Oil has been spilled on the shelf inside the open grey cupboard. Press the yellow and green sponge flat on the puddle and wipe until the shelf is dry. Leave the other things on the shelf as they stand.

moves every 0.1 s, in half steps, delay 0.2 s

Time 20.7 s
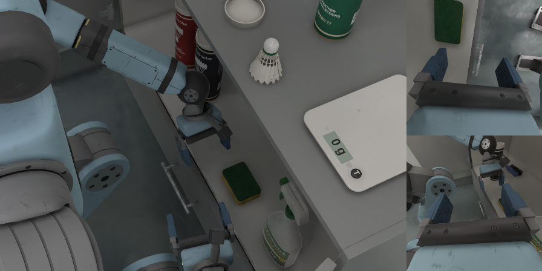C559 R505783379477507597597493523094e452748264 L513823435521589458411500455093e413744477

hold
hold
hold
hold
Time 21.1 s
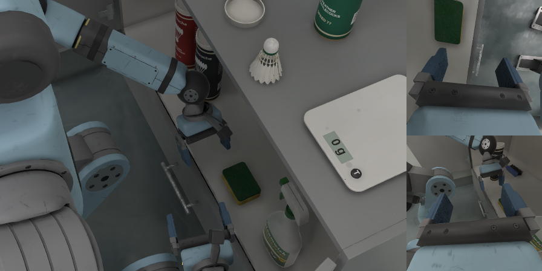C559 R505783379477507597597493523094e452748264 L513823435521589459411500455093e413744477

hold
hold
hold
hold
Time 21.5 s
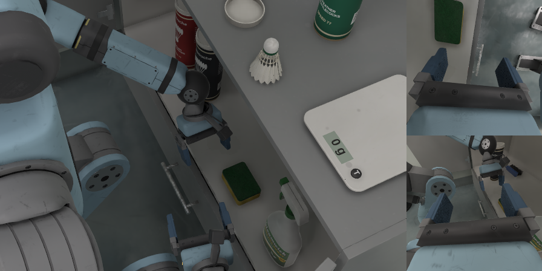C559 R505783379477507597597493523094e452748264 L513823435521589458411500455093e413744477

done
